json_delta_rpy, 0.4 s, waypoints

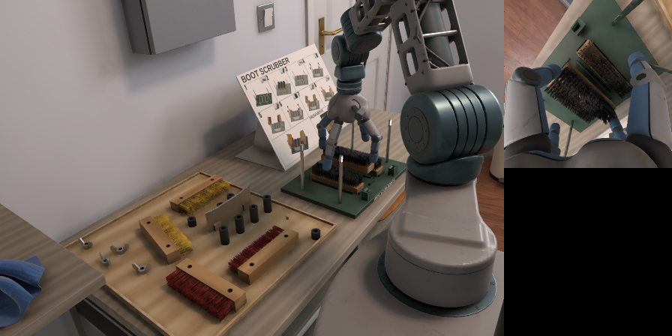R 400 -401 90, 0 0 -100, 100 -6 -1, 128, tips 0 -73 157, 98 0 156, 0 75 158, -98 0 156. Base. Camera -45 499 584, 58 -67 -47, -78 -62 -8

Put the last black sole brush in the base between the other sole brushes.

{"arm": {"position": {"x": 0.4, "y": 0.9, "z": -18.7}, "rotation": {"roll": -0.3, "pitch": -0.2, "yaw": -0.1}, "grip": 0.71, "thumb": {"thumb_x": 0.0, "thumb_y": 13.6, "thumb_z": 0.5}, "index": {"index_x": -0.1, "index_y": 0.0, "index_z": 0.0}, "middle": {"middle_x": 0.0, "middle_y": -22.1, "middle_z": 0.7}, "ring": {"ring_x": 0.3, "ring_y": 0.0, "ring_z": 0.2}}}
